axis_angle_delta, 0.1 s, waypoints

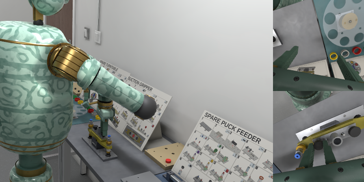R 318 -78 107, 0 0 -100, 34 94 0, 23. L 436 242 147, 0 0 -100, 63 78 0, 100. Base. Camera -519 -1181 741, 65 70 -30, 75 -66 7

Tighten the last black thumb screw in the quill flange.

right position: 0.0 0.1 0.1; rotation: 0.69 -0.41 0.60 0.4; gripper: 0.0
left position: 0.0 0.0 0.1; rotation: 0.12 -0.26 -0.96 0.3
base: 0.0 0.0 0.0
